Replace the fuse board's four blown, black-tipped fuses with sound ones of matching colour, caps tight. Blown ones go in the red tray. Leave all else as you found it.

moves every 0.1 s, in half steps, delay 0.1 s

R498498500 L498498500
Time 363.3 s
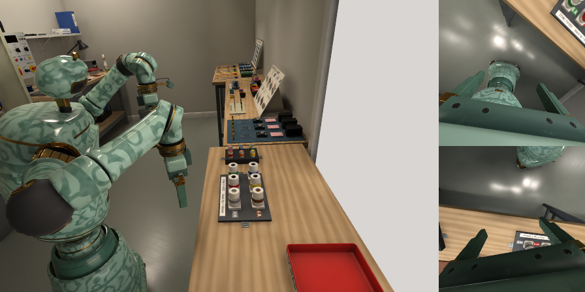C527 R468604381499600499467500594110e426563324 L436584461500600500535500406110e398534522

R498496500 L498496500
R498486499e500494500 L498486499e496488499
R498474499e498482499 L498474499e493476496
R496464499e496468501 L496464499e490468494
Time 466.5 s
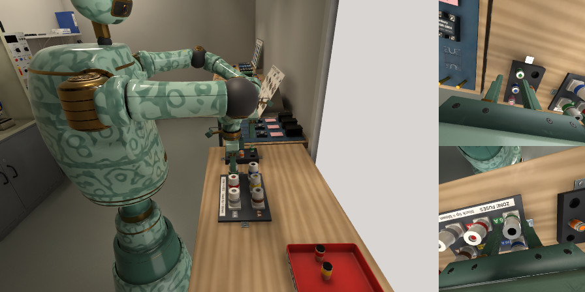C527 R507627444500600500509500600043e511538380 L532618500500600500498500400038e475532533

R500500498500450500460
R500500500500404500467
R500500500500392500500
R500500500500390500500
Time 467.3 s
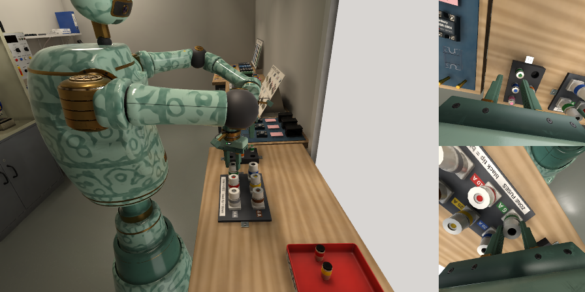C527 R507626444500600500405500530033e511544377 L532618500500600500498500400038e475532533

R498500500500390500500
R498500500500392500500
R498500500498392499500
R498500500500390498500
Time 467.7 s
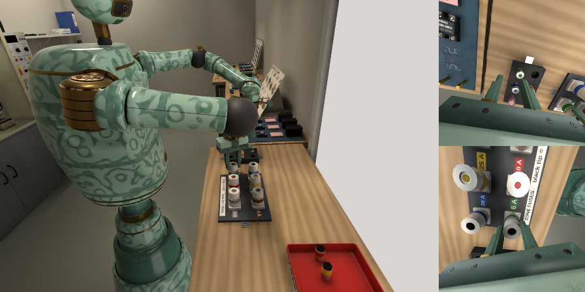C527 R507626444500600500409500459033e510547375 L532618500500600500498500400038e475532533

R498500500500390500500
R498500500500392500500
R498500499500392500500
R498500499500390500500
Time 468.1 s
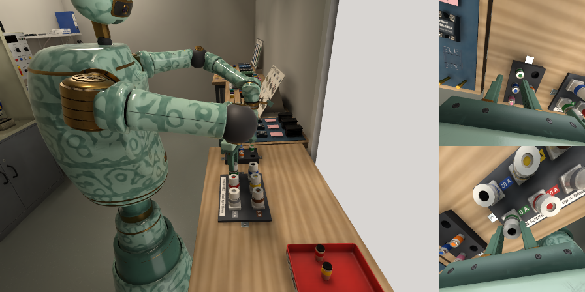C527 R507626444500600500470500405033e509551374 L532618500500600500498500400038e475532533

R498500499500390500500
R498500499500392498500
R498500499500392498500
R497500497500402500500
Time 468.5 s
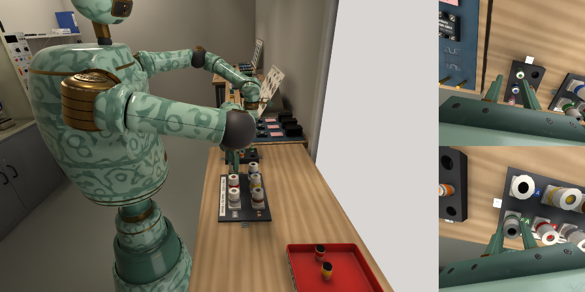C527 R507626444500600500551500414033e509554374 L532618500500600500498500400038e475532533

R497500497498424500500
R497500497498454500500
R497500497500480500500
hold
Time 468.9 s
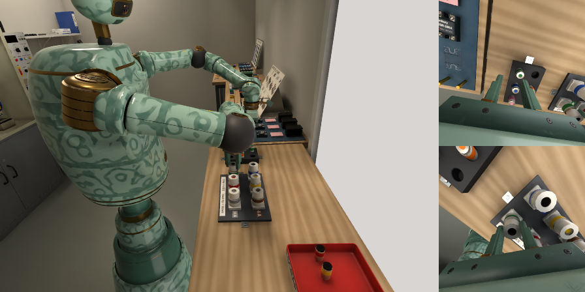C527 R507626444500600501585500448033e508556373 L532618500500600500498500400038e475532533

hold
R498498499500500500500
hold
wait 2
R497500497500550500510
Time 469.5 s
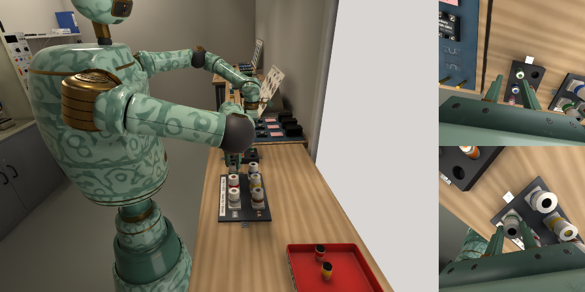C527 R507626444500600501586500449033e508557373 L532618500500600500498500400038e475532533

R497500497500596500500
R497500497500610500500
R500498500500610500500
R500498500500608500500
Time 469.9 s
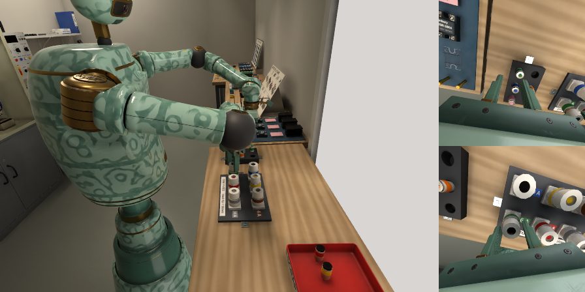C527 R507626444500600500535500406043e509554373 L532618500500600500498500400038e475532533

R500498500500610500500
R500498498500610500500
R498498500500608500500
R498500500500608500500
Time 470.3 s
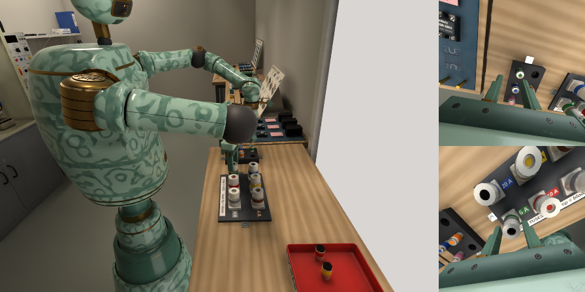C527 R507626444500600500454500411043e509551374 L532618500500600500498500400038e475532533

R500500500502608500500
R500498500500608500500
R500498500500610500500
R498498500500610500500
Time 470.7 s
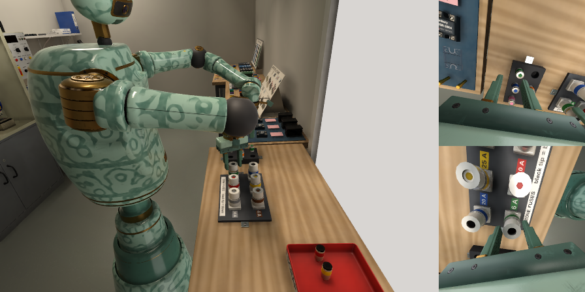C527 R507626444500600500403500475043e510547375 L532618500500600500498500400038e475532533

R498498500502608500500
R498498499502608500500
R500498498500608500500
R500498500500608502500
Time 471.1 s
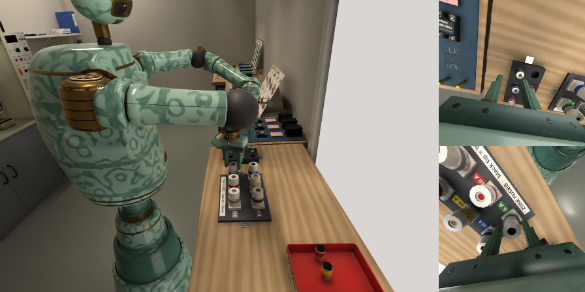C527 R507626444500600500422501563043e511542377 L532618500500600500498500400038e475532533

R499498502502610501500
R498500500500610500500
R498500499500604500500
R500498500502586500500
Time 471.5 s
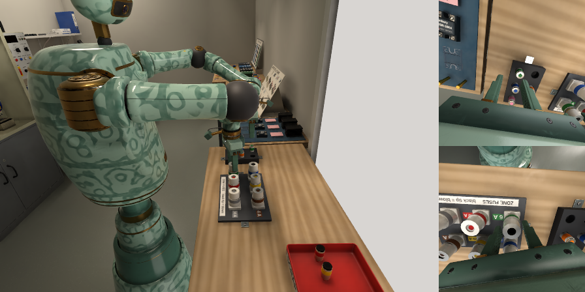C527 R507626444500600500485500599043e511539379 L532618500500600500498500400038e475532533

R500498500500554500460
R500498498500486500460
R500498500500422500467
R500498500500394500500
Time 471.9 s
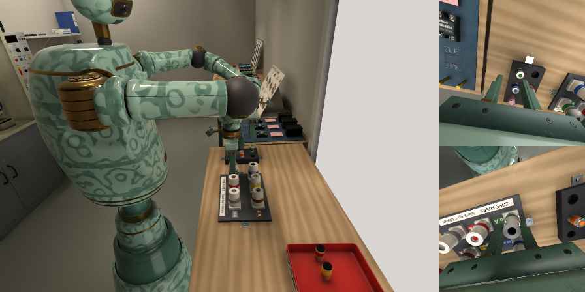C527 R507626444500600500499500600033e511538379 L532618500500600500498500400038e475532533

R500498500500390500500
R500498500500390500500
R500498498500390500500
R500498498500390498500
